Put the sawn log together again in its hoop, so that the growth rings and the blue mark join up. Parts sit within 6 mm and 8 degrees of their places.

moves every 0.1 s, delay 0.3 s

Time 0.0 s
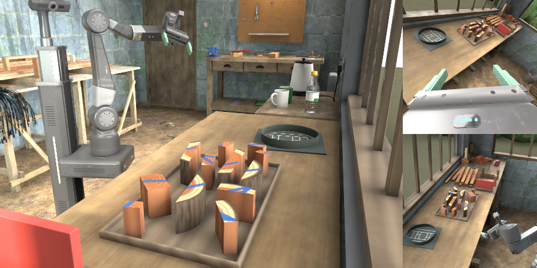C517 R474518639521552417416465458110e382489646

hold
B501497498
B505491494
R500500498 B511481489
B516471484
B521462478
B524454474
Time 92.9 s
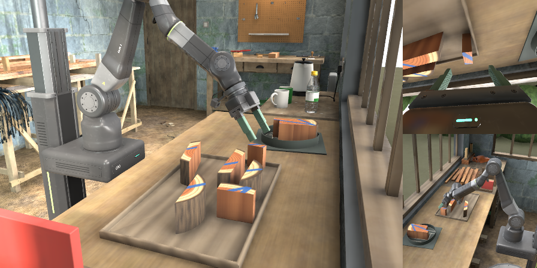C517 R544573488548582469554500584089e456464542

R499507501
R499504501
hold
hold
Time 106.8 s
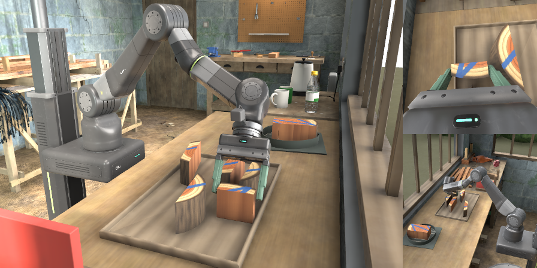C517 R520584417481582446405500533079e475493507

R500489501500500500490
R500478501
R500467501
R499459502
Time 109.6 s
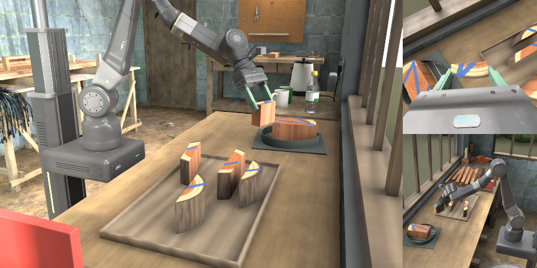C517 R551557517542582461432500427079e451461556

R514507552501484500500
R512507548500484500500
R510506540500486499500
R508504531500490499500
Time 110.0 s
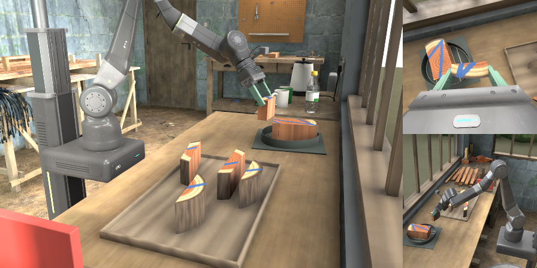C517 R557559541550582473453500411079e451461563

R505503521501493500500
R502503513501496500500
R500501505500498500500
R499499501
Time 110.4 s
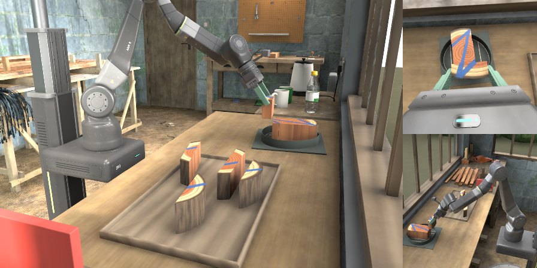C517 R562562558555582483472499404079e454463568

hold
hold
hold
hold
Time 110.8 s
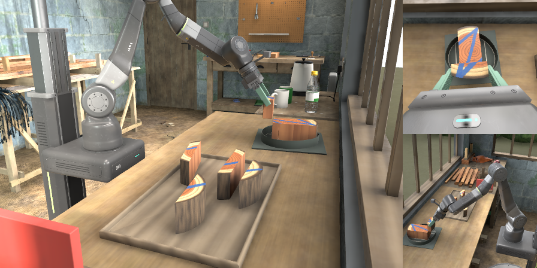C517 R563563562555582486476500403079e455463569

R498499498
hold
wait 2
R498503499
R498508499
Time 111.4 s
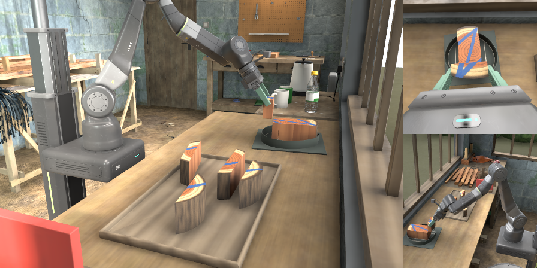C517 R563563562555582486476500403079e455463569

R499514499
R499517499
R500518500
R500515500
R500512499
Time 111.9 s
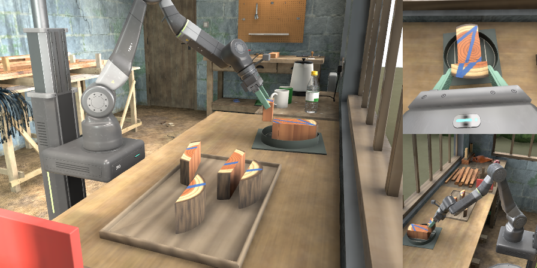C517 R563567561555582486476500403079e457464569

R500509499
R499508499
R499508500
R499510500
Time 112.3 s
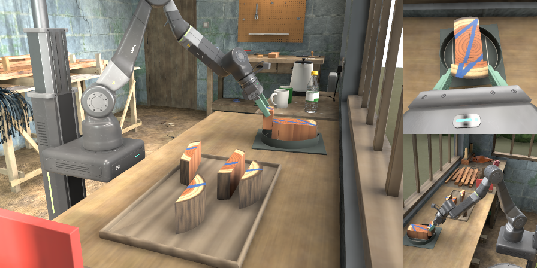C517 R563574561555582486476500403079e461467569

R498511500
R498512499
R499513499
R499510500
